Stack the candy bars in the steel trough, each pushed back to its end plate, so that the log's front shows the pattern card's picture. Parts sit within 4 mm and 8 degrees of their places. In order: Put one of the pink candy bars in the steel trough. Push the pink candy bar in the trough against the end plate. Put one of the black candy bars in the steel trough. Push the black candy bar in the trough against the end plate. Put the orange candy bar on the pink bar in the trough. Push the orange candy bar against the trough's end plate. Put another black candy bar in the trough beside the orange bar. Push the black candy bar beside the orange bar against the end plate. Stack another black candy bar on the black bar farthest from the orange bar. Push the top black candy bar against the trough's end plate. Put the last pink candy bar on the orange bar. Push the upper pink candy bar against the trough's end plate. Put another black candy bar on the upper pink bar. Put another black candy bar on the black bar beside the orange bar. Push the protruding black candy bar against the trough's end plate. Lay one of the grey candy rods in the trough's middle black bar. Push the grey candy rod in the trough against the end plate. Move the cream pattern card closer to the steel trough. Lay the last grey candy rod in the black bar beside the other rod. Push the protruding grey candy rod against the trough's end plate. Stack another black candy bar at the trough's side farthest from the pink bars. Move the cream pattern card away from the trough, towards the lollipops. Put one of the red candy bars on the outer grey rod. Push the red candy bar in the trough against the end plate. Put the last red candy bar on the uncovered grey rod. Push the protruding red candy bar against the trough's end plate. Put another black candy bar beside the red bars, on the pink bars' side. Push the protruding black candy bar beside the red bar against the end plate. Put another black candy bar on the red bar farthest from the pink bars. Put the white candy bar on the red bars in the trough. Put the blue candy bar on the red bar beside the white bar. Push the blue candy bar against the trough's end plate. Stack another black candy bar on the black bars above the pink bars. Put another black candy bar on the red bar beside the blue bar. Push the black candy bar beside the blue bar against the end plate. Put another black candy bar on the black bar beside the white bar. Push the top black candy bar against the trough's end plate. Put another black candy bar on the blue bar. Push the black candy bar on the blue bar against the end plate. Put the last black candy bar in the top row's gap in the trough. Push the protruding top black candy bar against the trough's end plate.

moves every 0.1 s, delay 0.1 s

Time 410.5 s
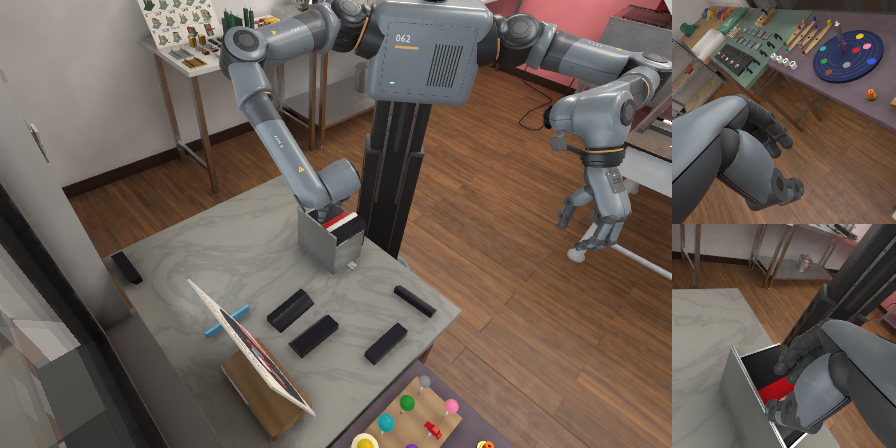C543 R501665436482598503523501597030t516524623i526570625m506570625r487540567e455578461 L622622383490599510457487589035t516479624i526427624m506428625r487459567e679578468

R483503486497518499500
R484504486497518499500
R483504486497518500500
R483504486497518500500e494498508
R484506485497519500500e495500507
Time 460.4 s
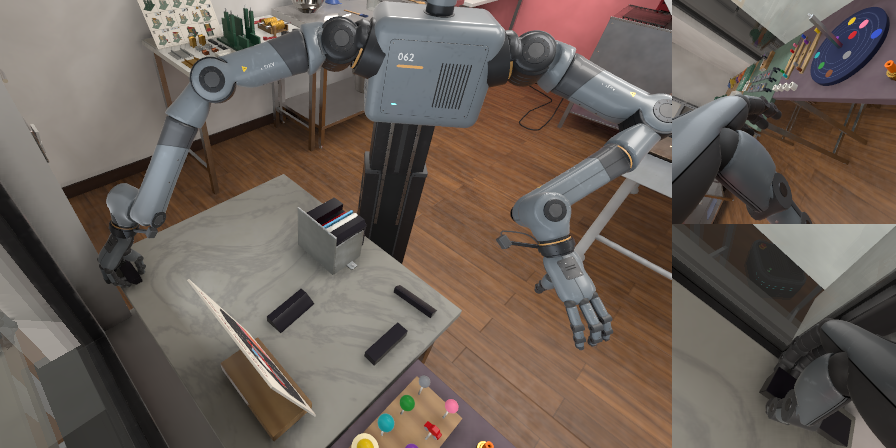C543 R378706411515598515431521431025t517526624i525568625m506567624r487540567e438592459 L626661362529595490480516597096t517526616i530382616m506380616r481380613e678592442

Rt501505499i500498500m500498500
Rt502517495i500494498m500494497r500500497
Rt503528490i499489496m500490495
Rt503530489i499487495m500488494r500500497
Ri499485495m500486494r500500497
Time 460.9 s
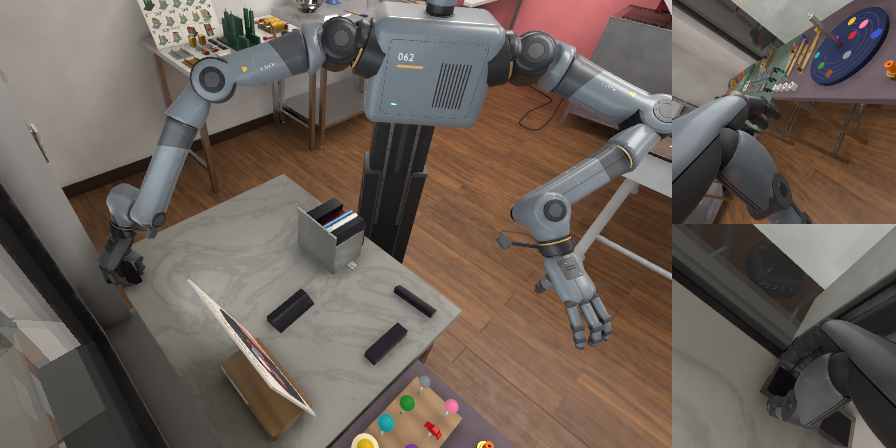C543 R378706411515598515431521431021t517529623i525566624m506566624r487540564e438592459 L626661362529595490480516597096t517526616i530382616m506380616r481380613e678592442

Rr500500497
Rm500486495r500500497
R500498500i499486496r500500497
R501491500
R502484499500498500500r500501497
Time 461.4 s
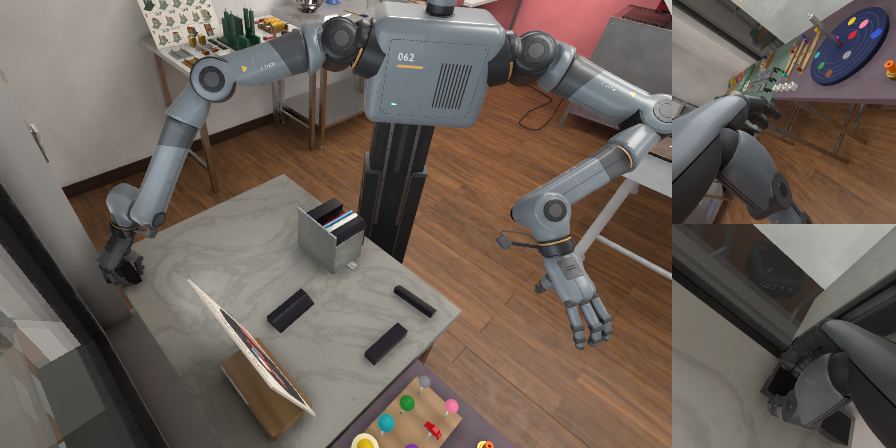C543 R378706411515598515431521431020t516529623i525566624m506566624r487540560e438592459 L626661362529595490480516597096t517526616i530382616m506380616r481380613e678592442

R505485497500493501500
R511490496500487500500
R516493495500484500500m500486494r500501499
R517493494500482500500
R520495494500481500500
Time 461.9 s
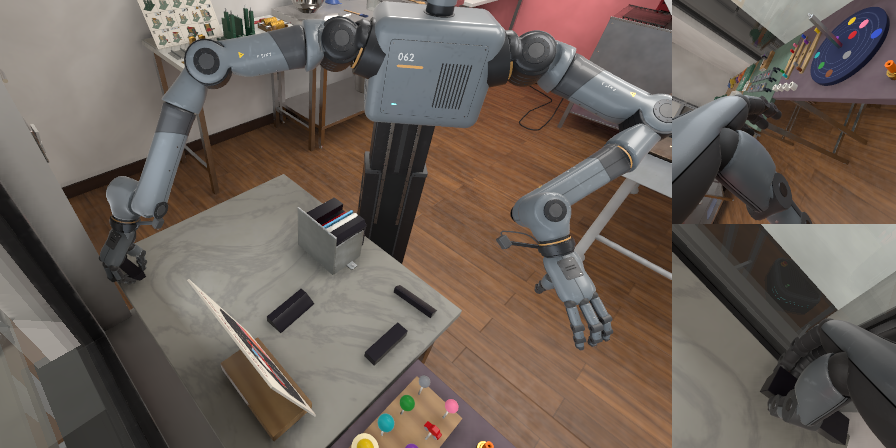C543 R383700409511598517446521418020t516529623i525566624m506566624r487542557e436584463 L626661362529595490480516597096t517526616i530382616m506380616r481380613e678592442

R522496495500481500500
R523497496500482500500
R525498496500482500500
R526499497500481500500e499494503
R526500498500481500500
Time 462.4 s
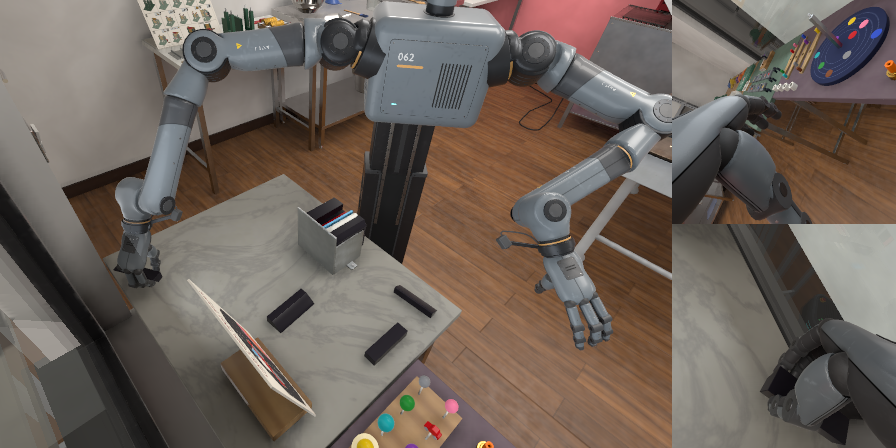C543 R395698406504598520479521404020t516529623i525566624m506566624r487542557e434582468 L626661362529595490480516597096t517526616i530382616m506380616r481380613e678592442

R528500498500481500500
R528500499500482500500
R528500499500482500500
R529501500500481500500
R529501500500482500500
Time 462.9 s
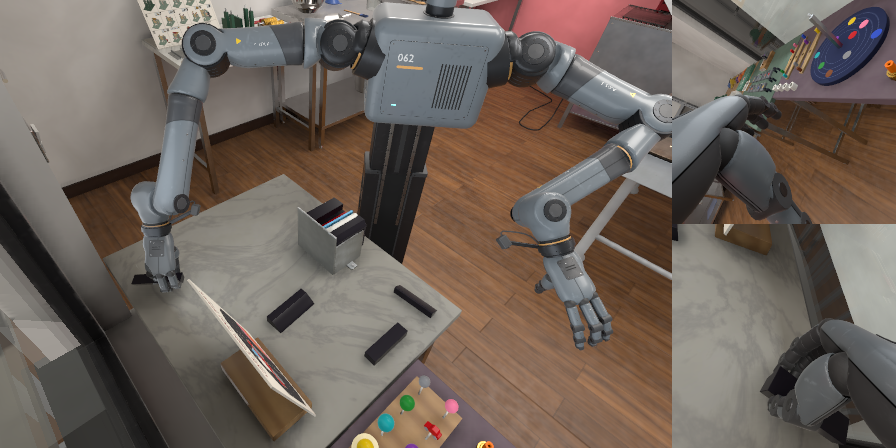C543 R410699406496598520514521403020t516529623i525566624m506566624r487542557e434580470 L626661362529595490480516597096t517526616i530382616m506380616r481380613e678592442

R530501500500482500500
R530500500500481500500
R530499500500481500500
R530499501500482500500t505527490r500501499
R530498502500482500500
